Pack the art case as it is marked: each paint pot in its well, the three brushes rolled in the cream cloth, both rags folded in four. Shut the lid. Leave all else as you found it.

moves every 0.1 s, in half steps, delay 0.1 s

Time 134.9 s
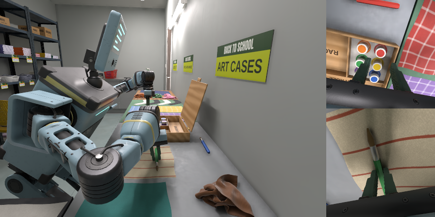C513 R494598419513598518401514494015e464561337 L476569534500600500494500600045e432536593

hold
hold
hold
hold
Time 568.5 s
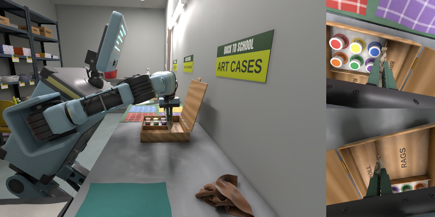C513 R511575481504600507400505493004e479520405 L508575535506600495600495507008e449541586

R528526503500500494500e509532506 L530526501500500494500
R527524501500500494500e511540506 L527524501500500494500
R525524503500500494500e507534504 L524524501500500494500
R523526503501500496500e506524508 L524524501
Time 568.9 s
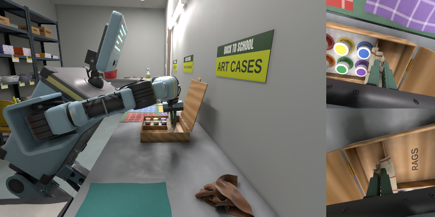C513 R517580481509599507401509493004e481527406 L515580535510599495599491507008e451542585

R523522503501500496500e503520503 L523522500500500497500
R521522501501500496500e506524506 L521520501501500496500
R518520501e504530507 L520520500
R514516503500500497500e501520504 L514516500500500497500
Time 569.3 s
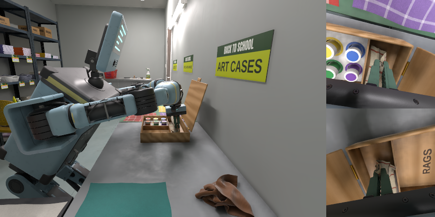C513 R522585482512599508401512493004e481532408 L520586536512599496599488507008e453544584

R510510501e501508507 L508510500
Re500504500 L503504500
L501502499499500499500
hold
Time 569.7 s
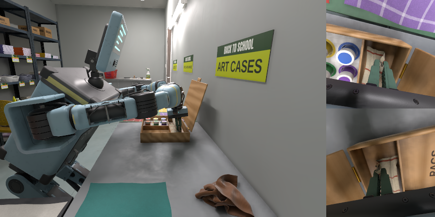C513 R524588482513599508401513494004e482535409 L522588536513599496599487507008e454545584

hold
R501500501
R504502501500498497500 L503500500
R504504501501498496500 L504504501500500497500
